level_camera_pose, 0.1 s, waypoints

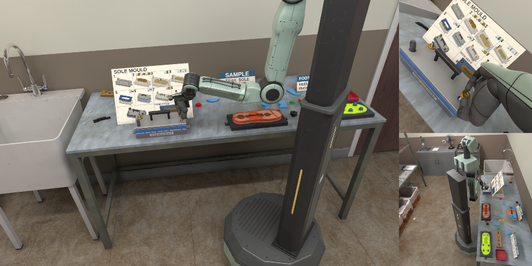R -120 732 1226, -1 100 1, -36 -1 93, 11, tips 23 35 129, 24 76 130, 8 54 76, -14 52 68. Base. Camera 825, -2 57 82, 100 4 0
R470683557499600501464499593011t500500500i500500500m500500500r500500500 B500500500

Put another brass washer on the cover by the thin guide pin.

R470687557500600501465499594000t501504498i501494498r500499500
